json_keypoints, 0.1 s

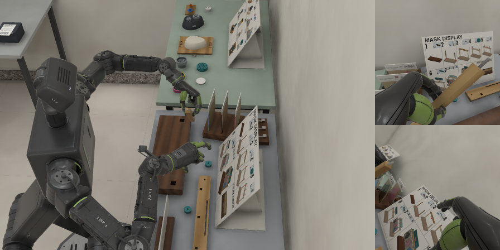R 480 -51 268, 49 28 -82, 71 41 57, 96, tips 15 -12 123, 23 106 124, 6 106 125, -10 40 66, -21 39 60. L 487 258 205, -11 -58 -81, -98 19 0, 15, tips 15 -32 124, 24 -62 125, 6 -62 125, -10 -43 56, -22 -42 51. Base. Camera 386 -1118 1508, 5 71 -71, 99 -10 -4
{"right": {"points": [421.0, -85.1, 366.3, 439.0, -75.1, 234.6, 521.8, -27.7, 300.6], "thumb": [15.1, -12.3, 123.0], "index": [23.3, 105.6, 124.3], "middle": [6.1, 106.3, 125.3], "ring": [-9.7, 40.5, 66.3], "little": [-21.1, 39.1, 60.0]}, "left": {"points": [499.9, 327.6, 301.6, 469.7, 260.9, 205.0, 504.4, 254.4, 205.1], "thumb": [15.3, -31.9, 124.2], "index": [23.6, -62.1, 125.5], "middle": [6.4, -62.3, 125.3], "ring": [-10.0, -42.6, 55.9], "little": [-22.0, -42.3, 50.8]}, "base": [0.0, 0.0, 0.000]}

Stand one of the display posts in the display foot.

{"right": {"points": [421.0, -84.9, 366.3, 439.0, -75.0, 234.6, 521.8, -27.6, 300.6], "thumb": [14.9, -12.0, 123.1], "index": [23.1, 105.6, 124.3], "middle": [5.9, 106.3, 125.3], "ring": [-9.8, 40.6, 66.2], "little": [-20.6, 39.0, 60.1]}, "left": {"points": [499.5, 371.3, 299.9, 473.4, 288.6, 216.3, 493.6, 284.7, 216.4], "thumb": [16.3, -44.4, 120.7], "index": [22.6, -55.3, 123.5], "middle": [6.0, -55.7, 122.5], "ring": [-10.5, -42.2, 56.6], "little": [-21.6, -42.3, 50.7]}}
